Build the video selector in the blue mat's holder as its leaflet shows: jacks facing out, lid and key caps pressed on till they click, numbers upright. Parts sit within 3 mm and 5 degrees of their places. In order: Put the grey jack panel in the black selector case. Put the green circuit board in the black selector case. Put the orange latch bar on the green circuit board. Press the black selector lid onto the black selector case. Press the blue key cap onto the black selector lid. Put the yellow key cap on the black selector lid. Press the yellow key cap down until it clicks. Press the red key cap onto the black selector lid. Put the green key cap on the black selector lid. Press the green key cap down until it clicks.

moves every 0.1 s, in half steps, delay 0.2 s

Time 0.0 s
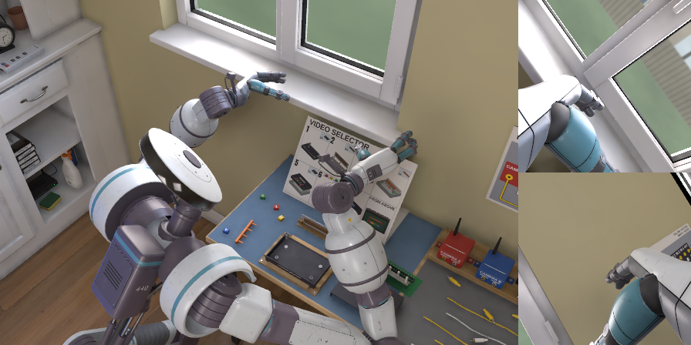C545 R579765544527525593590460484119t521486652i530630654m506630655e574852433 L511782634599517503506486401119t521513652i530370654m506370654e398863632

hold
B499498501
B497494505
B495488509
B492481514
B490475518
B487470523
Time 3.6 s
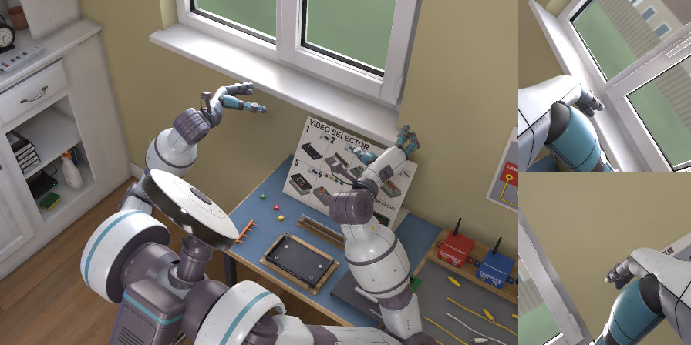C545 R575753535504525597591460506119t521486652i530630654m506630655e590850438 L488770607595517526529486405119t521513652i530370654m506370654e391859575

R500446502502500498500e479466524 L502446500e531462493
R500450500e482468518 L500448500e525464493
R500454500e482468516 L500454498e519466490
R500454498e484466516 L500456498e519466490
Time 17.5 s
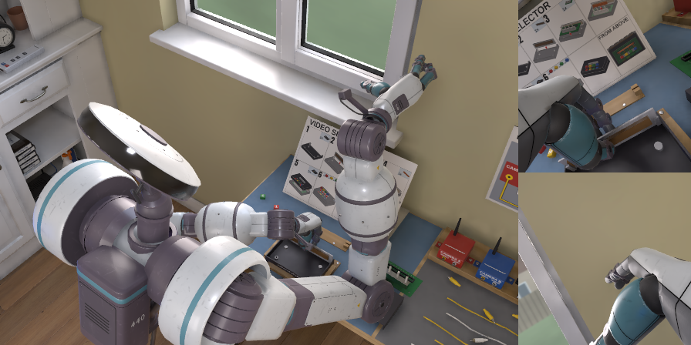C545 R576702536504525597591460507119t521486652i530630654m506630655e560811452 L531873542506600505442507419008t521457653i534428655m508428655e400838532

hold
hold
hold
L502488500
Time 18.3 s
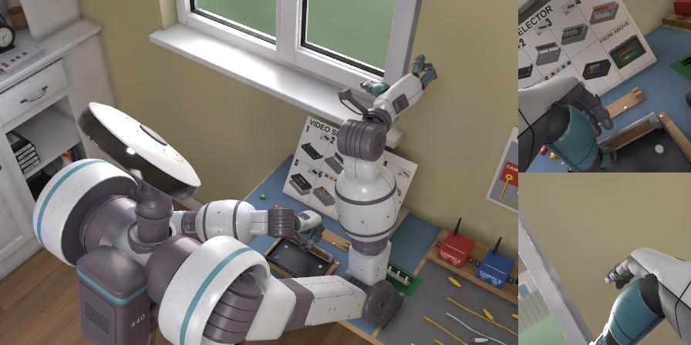C545 R575701536504525597591460507119t521486652i530630654m506630655e560811452 L533867542507600506442509419027t521465653i534418655m508418655e402837533

L609480459509504477500e569510473
L620488455509506475500e576508468
L624492453509506473500e578506464
L626496451506506485500e595500462
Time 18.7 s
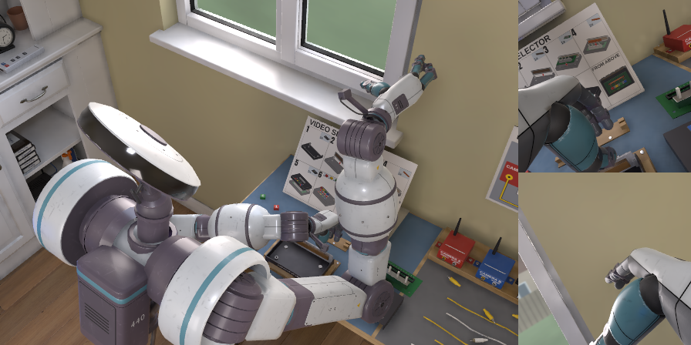C545 R576702536504525597591460507119t521486652i530630654m506630655e560811452 L554863534521597509442520421027t521466653i534418655m509418655e415838528

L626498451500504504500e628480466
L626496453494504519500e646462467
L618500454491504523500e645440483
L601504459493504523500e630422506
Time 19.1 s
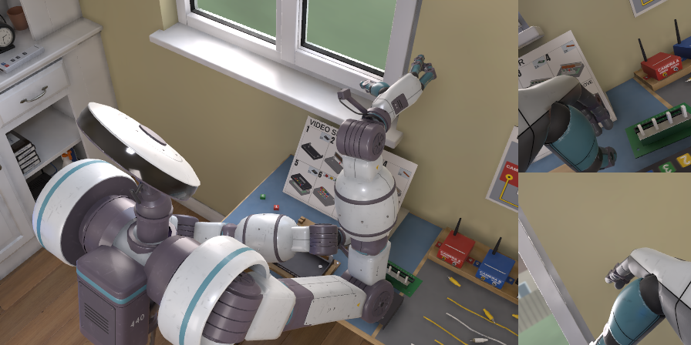C545 R575701536504525597591460507119t521486652i530630654m506630655e560811452 L578862525521597509440520423027t521466653i534418655m509418655e439835520

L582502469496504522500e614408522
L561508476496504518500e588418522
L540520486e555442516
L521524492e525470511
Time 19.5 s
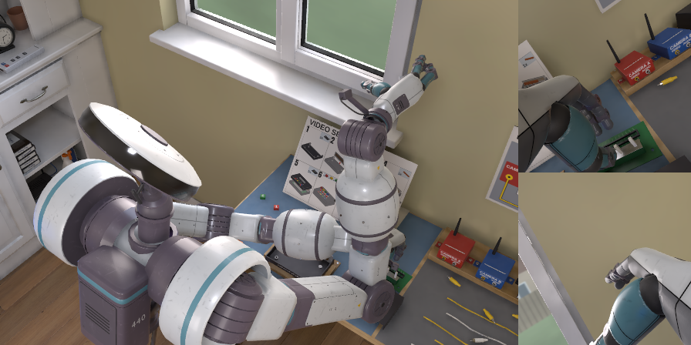C545 R576701536504525597591460507119t521486652i530630654m506630655e560811452 L595863517506600505436508424027t521466653i534418655m509418655e463819522

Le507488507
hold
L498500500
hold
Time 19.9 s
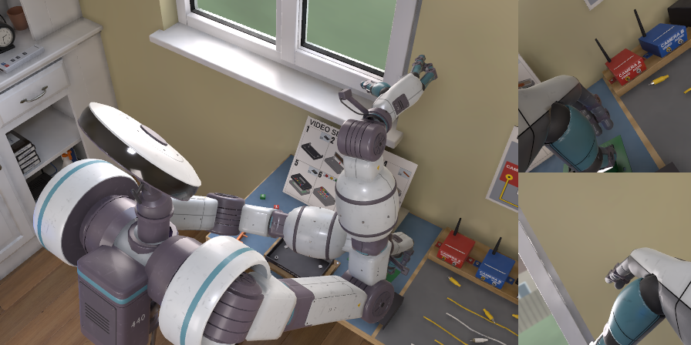C545 R576701536504525597591460507119t521486652i530630654m506630655e560811452 L598866516505600504435507424027t521466653i534418655m509418655e466815523

L498500502t500501501i500499500m500499500
L487488509e491486527
L474480517498502500500t500501500e480472554
L454482531498504500500e463460579
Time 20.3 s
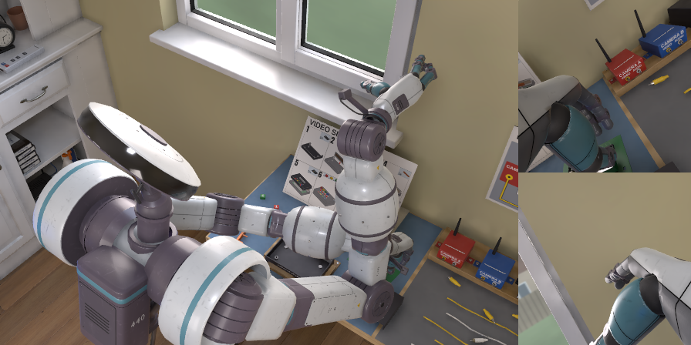C545 R576702536504525597591460507119t521486652i530630654m506630655e560811452 L597866516505600504435507424028t521467653i534418655m509417655e465814524

L440500538498506500500e447472577
L437510540498506502500e441490562
L446516532496504502500e445504540
L465520522
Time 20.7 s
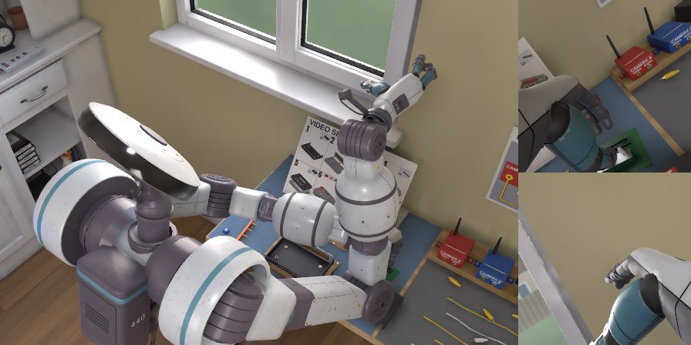C545 R575702536504525597591460507119t521486652i530630654m506630655e560811452 L587864523506600504433507426029t521467653i534417655m509417655e456809538

L481524512
L494520503
hold
L500500502500502500500
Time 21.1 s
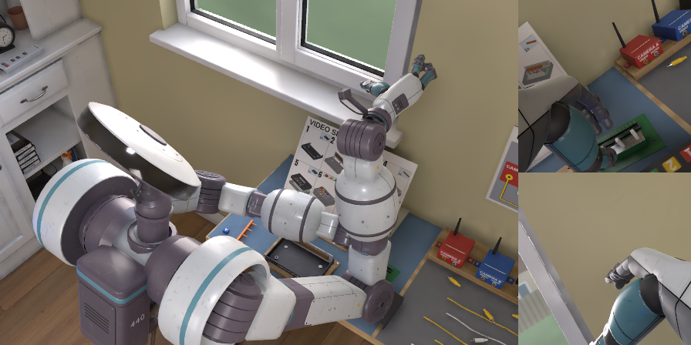C545 R576702536504525597591460507119t521486652i530630654m506630655e560811452 L582868526506600502432506427029t521467653i534417655m509417655e451811541

hold
hold
L500518498
L500538498
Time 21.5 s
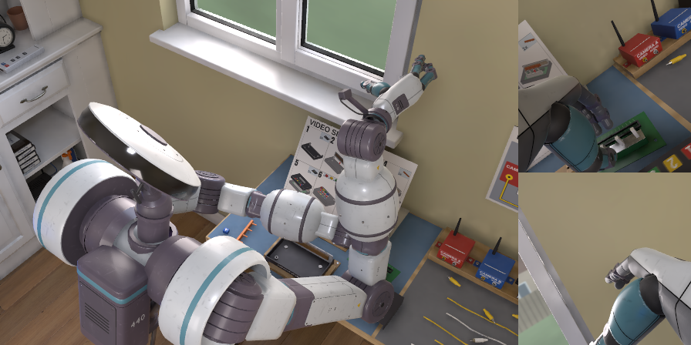C545 R575701536504525597591460507119t521486652i530630654m506630655e560811452 L582868526506600502432506427029t521467653i534417655m509417655e451811541

L500548498
L500540500
L500532500e501504494
L498526498e502502496
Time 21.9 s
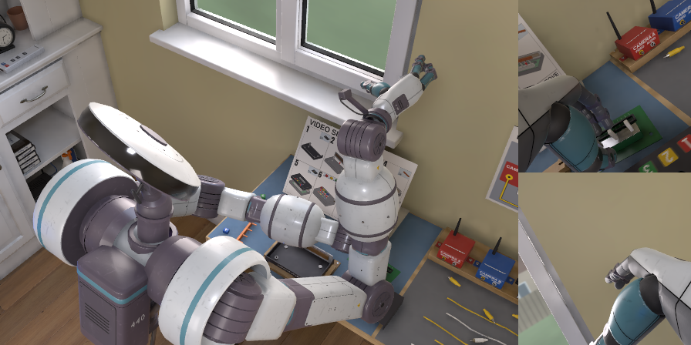C545 R576701536504525597591460507119t521486652i530630654m506630655e560811452 L582876526505600502432505427029t521467653i534417655m509417655e450814539

L500514500e502502498
hold
hold
hold
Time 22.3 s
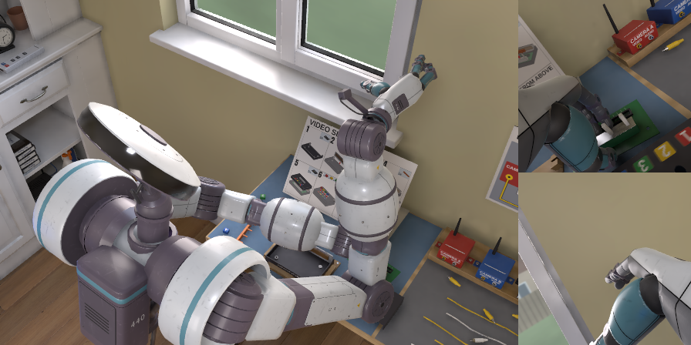C545 R576702536504525597591460507119t521486652i530630654m506630655e560811452 L582879526506600502432505427029t521467653i534418655m509417655e450814538

hold
Lt500497500i500504500m500504500
Lt500496500i500505500m500505500
Lt500496500i500505500m500505500
Lt500496500i500505500m500505500
Lt500497500i500505500m500505500
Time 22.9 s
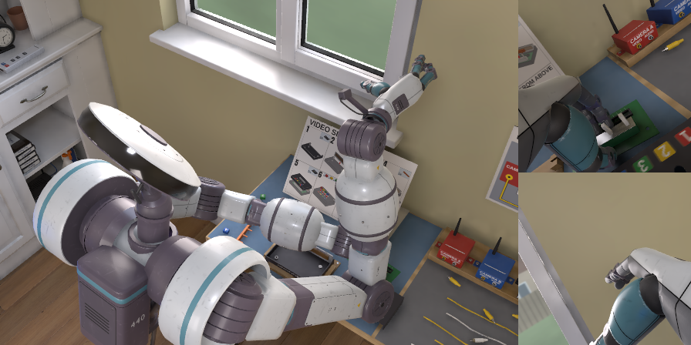C545 R576701536504525597591460507119t521486652i530630654m506630655e560811452 L582879526506600502432505427022t521464653i534421655m509421655e450814538

Lt500497500i500506500m500505500
Lt500499500i500503500m500506500
Lt500497499i499502499m499502499
Lt501491498i499503498m499503498
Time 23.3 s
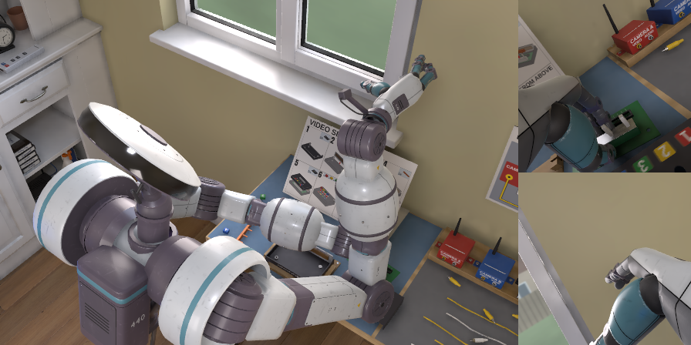C545 R576701536504525597591460507119t521486652i530630654m506630655e560811452 L582879526506600502432506427015t521462653i534426655m510426655e450814538

Lt502486496i499505498m499504497
L500488500t502486496i499506498m500505497
L500464500t501486496i499507498m500506497
L492438501
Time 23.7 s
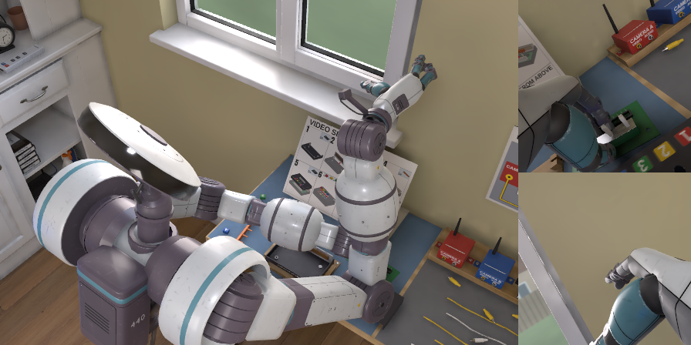C545 R576702536504525597591460507119t521486652i530630654m506630655e560811452 L581879526506600502432505427013t521460653i534426655m509426654e450814538

L475418503t501487497e486474533
L443422504502498502500e461480542
L405440504502494502500e431492547
L375468503500492502500e405508544
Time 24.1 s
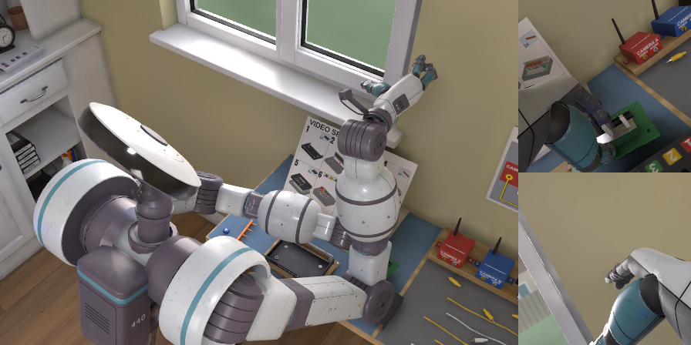C545 R576701536504525597591460507119t521486652i530630654m506630655e560811452 L577864526506600503432506427013t521460653i534427654m509426654e447810544

L363476503500492500500e393510543
L363486501500492502500e392510535
L365502498500492502500e393512525
L372516494500492504500e396514517
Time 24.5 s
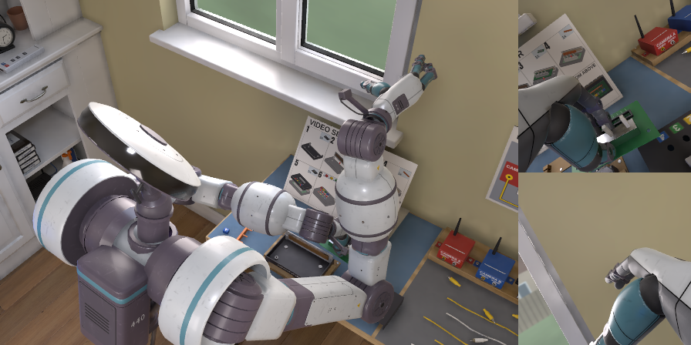C545 R575701536504525597591460507119t521486652i530630654m506630655e560811452 L551859527506600504436507424013t521460653i534427654m509426654e427812553

L382520495500494504500e402512512
L398524495500494502500e415510507
L418530497500496502500e427508502
L442540496e448510494
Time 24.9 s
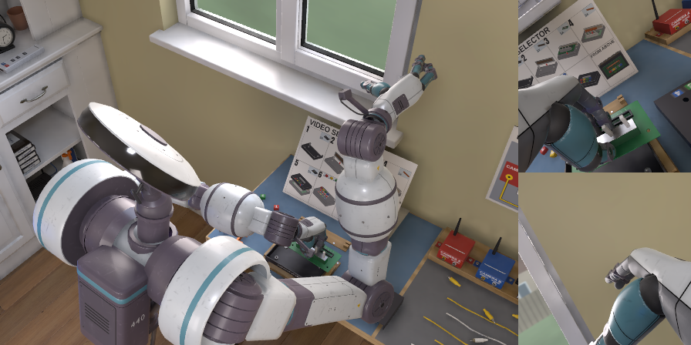C545 R576701536504525597591460507119t521486652i530630654m506630655e560811452 L528862527506600505439507421013t521460653i534427654m509426654e407815556

L470542499500498502500e471510491
L490536497
L498520498
hold
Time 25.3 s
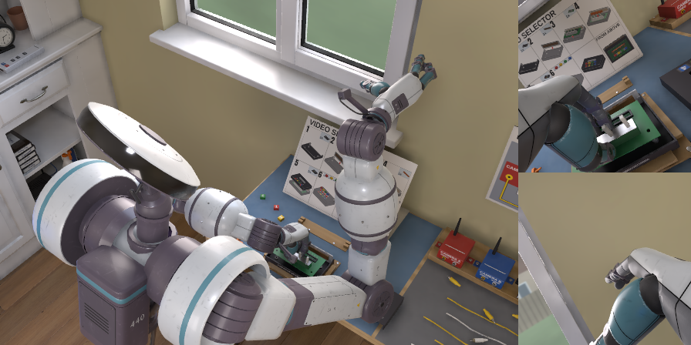C545 R575701536504525597591460507119t521486652i530630654m506630655e560811452 L520870526505600504440507420013t521460653i534427654m509426654e399817555

hold
hold
L500500500
L500504502496498502500
L500508502492496501500
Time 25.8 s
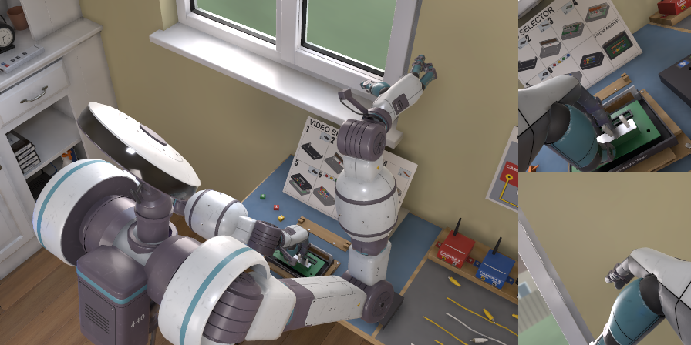C545 R575701536504525597591460507119t521486652i530630654m506630655e560811452 L520870526505600504441506420013t521460653i534427654m509426654e399817555

L500510502
L500510500496500500500
L500510500
L500510500
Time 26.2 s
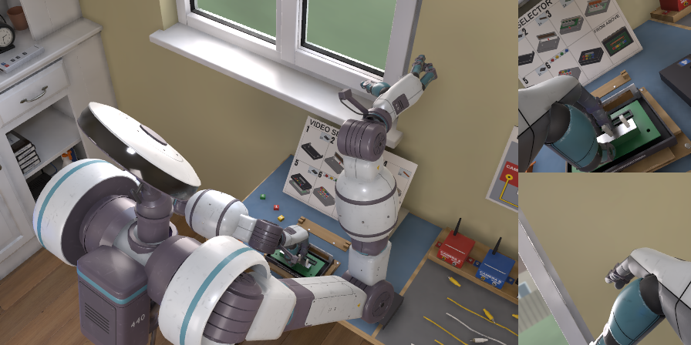C545 R576702536504525597591460507119t521486652i530630654m506630655e560811452 L520872526504600500442503419013t521460653i534427654m509426654e398818554

L500512500
L500512500
L500510500
L500508500
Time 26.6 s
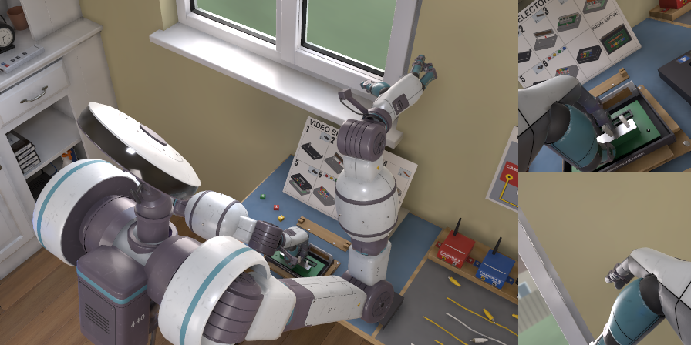C545 R576701536504525597591460507119t521486652i530630654m506630655e560811452 L520874527504600500442503419013t521460653i534427654m509426654e398818554

L500506500
hold
hold
hold
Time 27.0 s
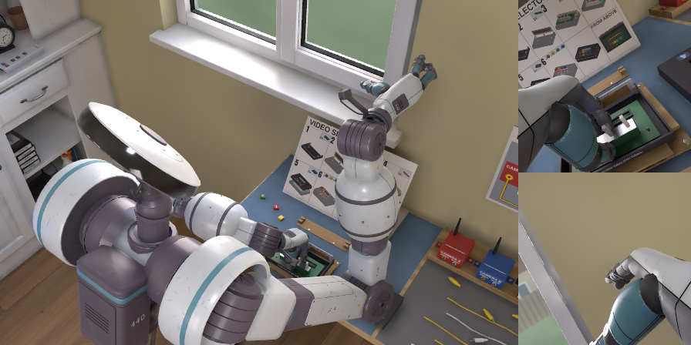C545 R576702536504525597591460507119t521486652i530630654m506630655e560811452 L520875527504600500442503419013t521460653i534427654m509426654e398819553

Lt501493498i499503499m500503499
Lt500501500i500501500m500501500
Li500499500m500499500
hold
Lt500501500i500499500m500499500
Li500498500m500498500
Lt500504500i500496500m500496500
hold
Lt500502500i500496500m500497500
